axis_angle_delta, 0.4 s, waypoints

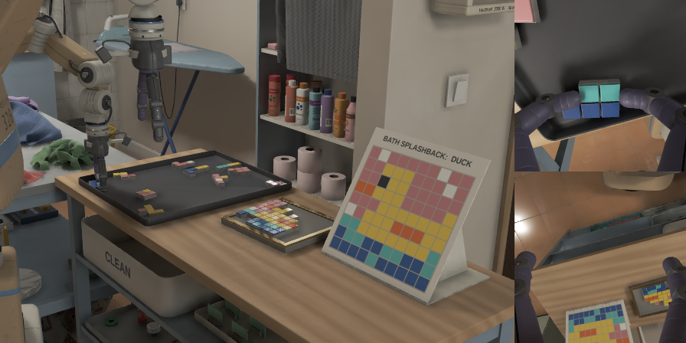R 336 -269 358, 0 0 -100, 0 100 0, 126, tips 0 -74 146, 0 74 147. L 324 410 11, 0 0 -100, 1 -100 0, 35, tips 0 26 131, 0 -26 131. Base. Camera 102 -1514 688, 31 90 -32, 95 -32 1

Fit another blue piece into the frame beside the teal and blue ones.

right position: 0.0 0.0 0.0; index: 0.0 0.0 0.0
left position: 0.0 0.0 0.3; gripper: 1.8; thumb: 0.0 -0.2 -0.2; index: 0.0 0.7 -0.3
base: 0.0 0.0 0.0
